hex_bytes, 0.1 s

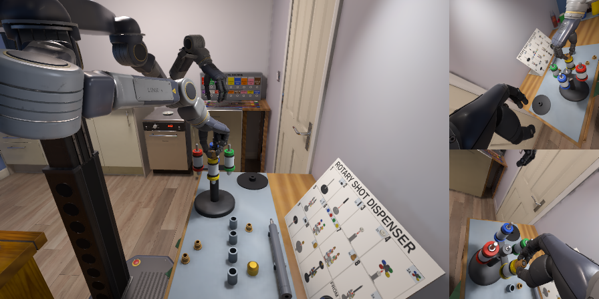R -38 306 649, 2 100 2, 69 -2 72, 10, tips 15 33 124, 23 57 125, 6 58 125, -10 43 56, -22 42 51. L -41 192 938, 0 100 0, -80 0 59, 44, tips 15 -17 124, 24 -76 125, 6 -76 125, -10 -40 66, -22 -39 59. Base. Camera 565, 0 42 91, 100 0 0

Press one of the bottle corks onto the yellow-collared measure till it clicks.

7FD7F482A800800800FFF8008008008008008008008008008008008008008008008008008008008008008BF800800800800800800800800800800800800800800800800800800
